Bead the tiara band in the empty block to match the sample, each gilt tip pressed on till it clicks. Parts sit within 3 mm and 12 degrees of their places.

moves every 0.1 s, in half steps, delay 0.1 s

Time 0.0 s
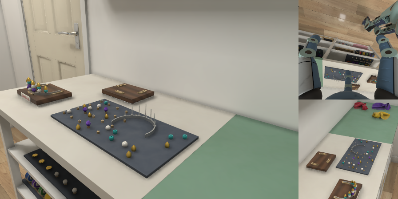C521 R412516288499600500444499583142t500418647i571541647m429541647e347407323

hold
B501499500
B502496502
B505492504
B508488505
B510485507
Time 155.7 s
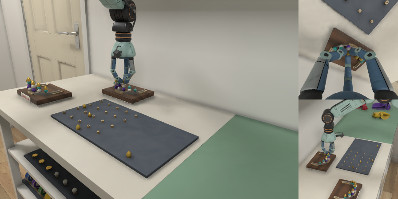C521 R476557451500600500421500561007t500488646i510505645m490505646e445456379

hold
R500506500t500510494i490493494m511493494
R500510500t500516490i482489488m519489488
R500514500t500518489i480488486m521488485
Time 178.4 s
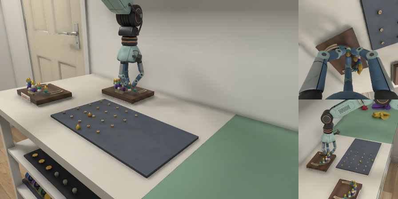C521 R482561450500600500400500508016t500484646i514508646m486508646e448460379

R499470499500502500500t500497501i503501501m498501501
R493462485500508500500
R484464465500516500500t500498500m498501500
R473474438500528500500
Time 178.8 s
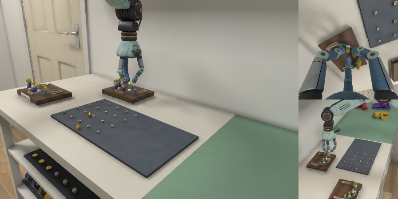C521 R481555449500600500401500511021t500481647i516509646m484509647e447455378

R461488413500540500500
R454498401499546501500
R453502396499548501500
R453508393499548501500
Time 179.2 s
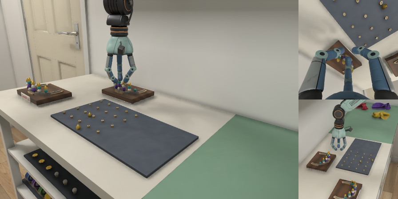C521 R474552432501600500407500538023t500481646i517510647m483510646e443437368

R453512391499550501500
R453514393499550501500
R453516393499548501500
R454522398499546501500
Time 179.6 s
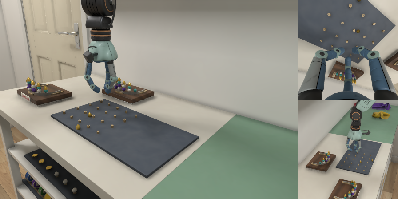C521 R463554408501600501428500569023t500481646i517510647m483510646e439425357

R457526406499544501500
R464528422499536501500
R472528440499528501500
R482528461499518501500
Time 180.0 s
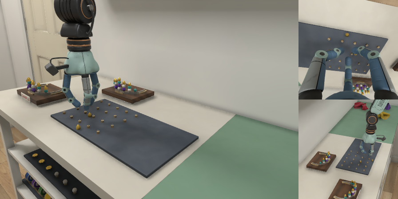C521 R454559388501600501454500589023t500480646i517510647m483510646e436419351

R491526478499510501500
R496516490
R499504499500502500500
R500500500
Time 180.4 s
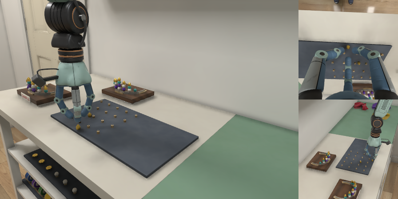C521 R451564382500600500462500593023t500480646i517510647m483510646e438420352

hold
R500502500
R500512500
R500522500
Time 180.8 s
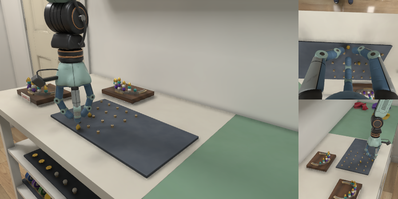C521 R451565382500600500463500593023t500480646i517510647m483510646e438421352

R500526500
R500526500
R500522500
R501514501
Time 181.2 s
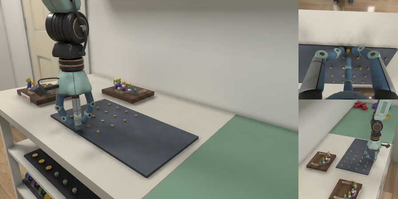C521 R451570382500600500463500593023t500480646i517510647m483510646e440424356

R500510500
R500508500
hold
hold
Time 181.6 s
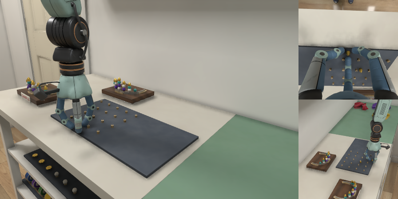C521 R451572382500600500463500593023t500480646i517510646m483510646e441426358

Rt500504500i496498500m504498500
hold
Rt500504500i496498500m504498500
Rt500504500i496498500m504498500
Rt500504500i496498500m504498500
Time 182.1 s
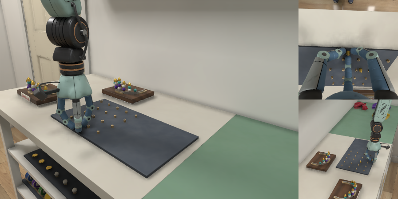C521 R451572382500600500463500593015t500485646i513508646m487508646e441426358

Rt500504500i496498500m504498500
Rt500504500i496498500m504497500
Rt500502499i497498498m503498498
Rt500505497i493496496m507496496
Ri492496495m507496495
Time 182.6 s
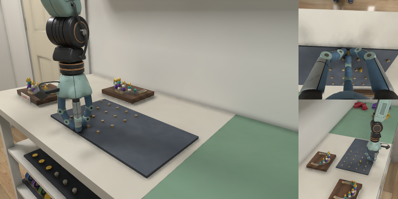C521 R451572382500600500463500593009t500488647i511506647m490506647e441426357

Ri493496496
hold
hold
R500486500
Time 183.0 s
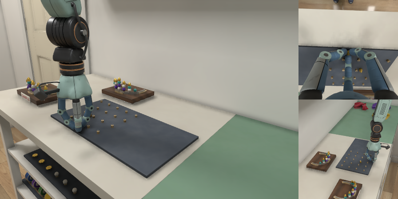C521 R451572382500600500463500593007t500488646i510506646m490506646e441426358

R500472506
R503460523500496500500
R507454545500490500500
R511456572500484500500
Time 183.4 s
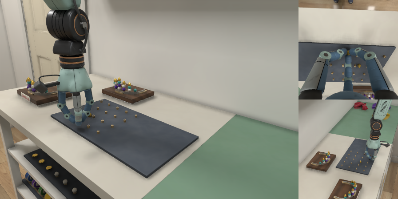C521 R452567384500600500462500592007t500488646i510506646m490506646e438423355

R516462596500480500500
R518468609500478500500
R518472614500476500500
R519476618500476500500
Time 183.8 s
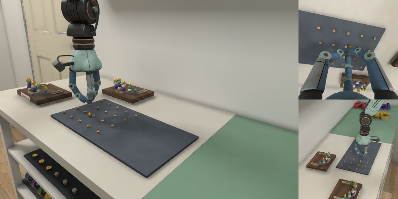C521 R455558403500600500449500586007t500488646i510506646m490506646e436424357

R518482617500476500500
R519484618501476499500
R519486621503476500500
R519490618503476500500
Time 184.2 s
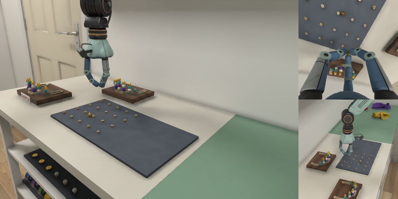C521 R459554430500600499434501575007t500488646i510506646m490506646e437434367

R519494618501474499500
R519500616501476499500
R519506613503478500500
R516518587503482500500
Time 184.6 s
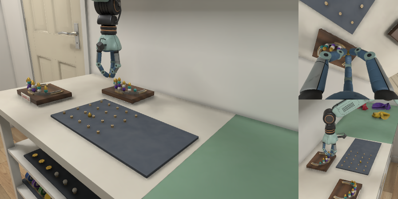C521 R463552455500600499421501561007t500488646i510506646m490506646e438453381

R511530563503488500500t500505497i494496496m505496497
R506536534501494499500
R503534511
R503518503
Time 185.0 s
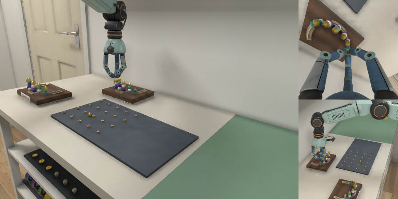C521 R465558469500600499415500553007t500488646i510506646m490506646e439477389

R501506501503500500500
hold
hold
hold
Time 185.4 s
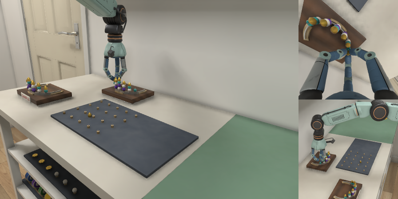C521 R465560469500600500415500553007t500488646i510506646m490505646e439478389

R500504500
R497506500
R497506500
R500506500
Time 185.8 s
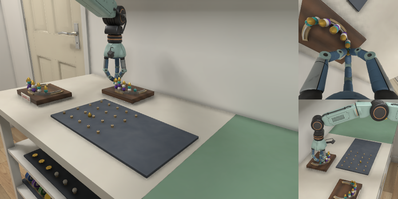C521 R465561469500600500415500553007t500488646i510506646m490505646e439478389

R500508500
R500506500
R500506500i495496498
hold
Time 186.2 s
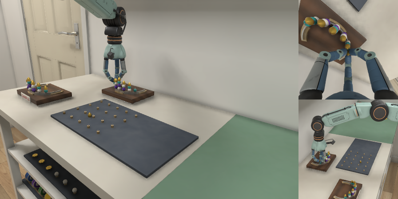C521 R465562469500600500415500553007t500488646i510506645m490505646e439478389

hold
Rt500507497i492494496m508495496
R500508500t500513493i485490490m515491490
R500512500t500518490i479487485m521488485
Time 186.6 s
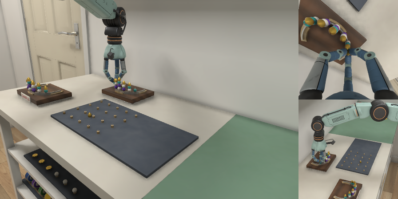C521 R465562469500600500415500553007t500488646i510505646m490505646e439478389

R500516500
R500518500t500518490
R500520500
R500520500m519487487
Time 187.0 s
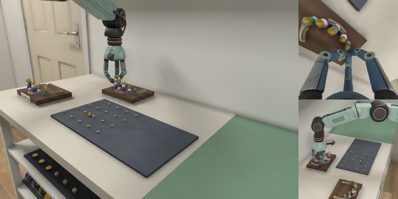C521 R465563469500600500415500553005t500488645i509505645m492505645e439479389

R500516500
hold
R500512500
R500508500
hold
R500508500
hold
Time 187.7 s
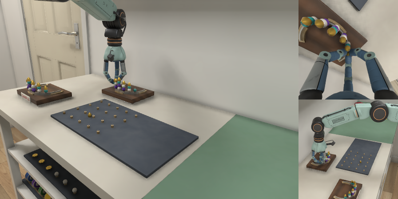C521 R465564469500600500415500553005t500488645i509505645m491505645e439480389

Ri481486486
hold
R500506500
R500504500t500514493i485489490m514489491
Rt500505498i495496497m505496497
Rt500499500i501501500m499501500
Rt500497500i503502500m498502500
Rt500497500m497502500
hold
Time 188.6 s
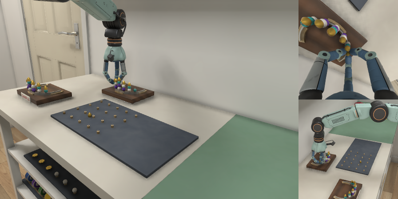C521 R465564469500600500415500553011t500486646i511507645m489507646e439480389

Ri502501500m498501500
Rt500499500i502501500m498501500
R500496500t500498500i503501501m497501501
R500484500i502501501
R500470500t500497501i503502501m497501501
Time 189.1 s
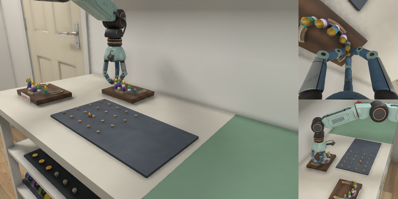C521 R465564469500600500415500553017t500483646i514508646m486508646e439480389

R499456496500502500500
R498450487500504500500m498501500
R494460461500516500500
R487476430500528500500
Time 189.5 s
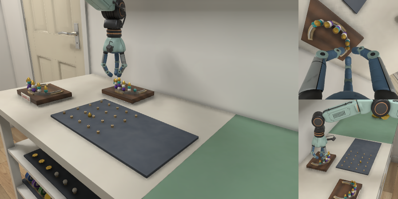C521 R465554467500600501417500556022t500481647i517510647m484509646e439472388

R484488407500534500500
R484498393499540501500
R481506387497542503500
R482510386499544501500
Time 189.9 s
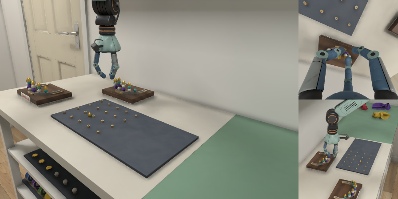C521 R461552446500600501436499577023t500481647i517510647m483510646e438446377

R481514387497544500500
R479516389496542501500
R481522393497540503500
R484526398499538501500
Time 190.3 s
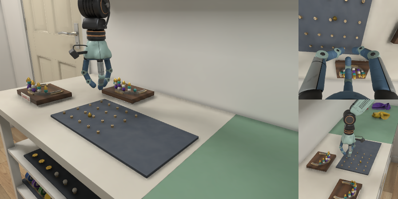C521 R457555422500600501464500593023t500481647i517510647m483510646e436431365

R487528415499532501500
R489530434499526501500
R494528461497516500500
R497524480499508499500
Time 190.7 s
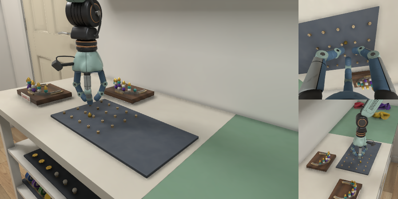C521 R455562405500600500486500599023t500481647i517510647m483510646e437426360

R498516490
hold
hold
hold
R500512500
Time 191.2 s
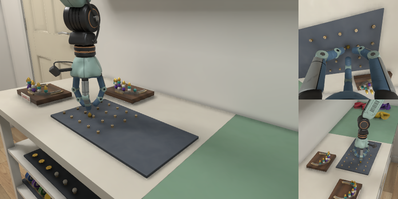C521 R454564403500600500488500599023t500481647i517510647m483510646e437427360

R499524499
R500528497
R500526497
R500522497
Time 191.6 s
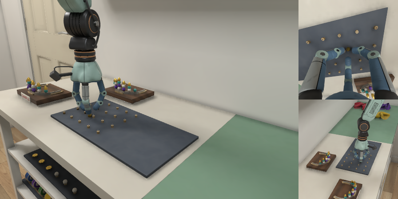C521 R454568403500600500488500599023t500481647i517510647m483510646e438429363

R500518500
R500512500
R500508500
hold
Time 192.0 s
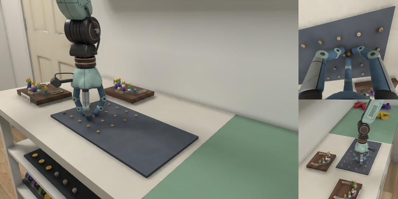C521 R454572402500600500488500599023t500481647i517510647m483510646e439432365

Rt500505500i496498500m504498500
hold
Rt500505500i496497500m504498500
R500504503t500505500i496497500m504498500
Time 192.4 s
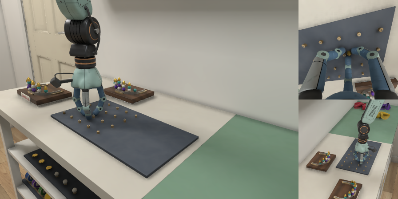C521 R454572402500600500488500599017t500484647i514509647m485508646e439432365

Rt500505500i496497500m504498500
Rt500505500i496498500m504498500
Rt500501499i498500499m501499499
Rt500504498i494497497m505497497
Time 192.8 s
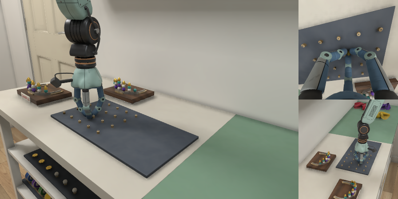C521 R454572403500600500488500599009t500488647i511506647m489507647e439432365

Rt500506496i492496495m508495495
Rt500506497
Rm507496496
Rt500505498
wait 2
R500490500
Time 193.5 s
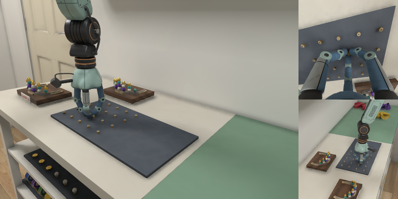C521 R454572403500600500488500599007t500489646i510506646m489506646e439432365

R501474501
R509456514500504500500
R520448531500508500500
R538450553500514500500
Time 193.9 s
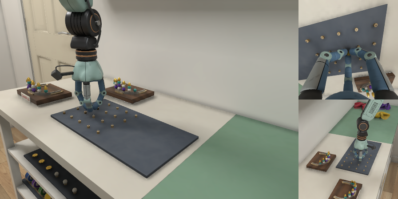C521 R456566405501600500490500599007t500489646i510506646m489506646e438429362

R552456575500518500500
R561464589501522501500
R564472592501524501500
R566478596500524500500
